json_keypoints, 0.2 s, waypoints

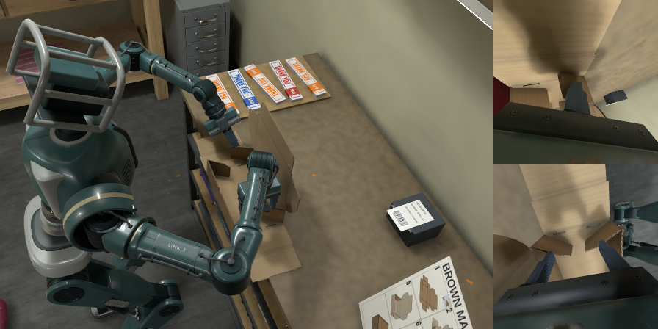R 455 -189 899, 2 1 -100, -100 1 -2, 83. L 494 83 867, 31 -61 -73, 92 -1 40, 0. Base. Camera 89 -892 2039, 27 58 -77, 93 -36 5
{"right": {"points": [452.6, -189.9, 1019.0, 506.8, -189.4, 900.2, 403.9, -188.7, 897.8]}, "left": {"points": [456.6, 155.9, 954.6, 503.4, 82.9, 871.1, 485.1, 83.0, 863.1]}, "base": [0.0, 0.0, 0.000]}

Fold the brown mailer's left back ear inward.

{"right": {"points": [452.8, -191.9, 1001.3, 506.1, -191.7, 881.8, 402.0, -191.0, 880.8]}, "left": {"points": [436.6, 128.0, 959.7, 495.0, 67.6, 873.4, 477.1, 67.8, 863.5]}}
